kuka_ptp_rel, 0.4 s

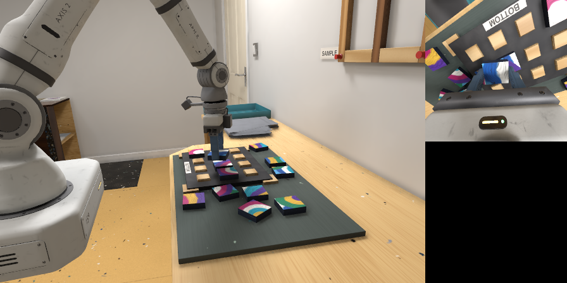R joints -26 32 114 -1 33 53, 494 207 887, 1 0 -100, 45 89 0, 53. Torso joints 509. Base. Camera 311 -566 1156, 21 94 -28, 97 -23 -6

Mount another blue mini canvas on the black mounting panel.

PTP_REL {A1 -5.81, A2 0.56, A3 4.14, A4 -0.24, A5 -4.43, A6 -13.18}
GRIP(45.2)
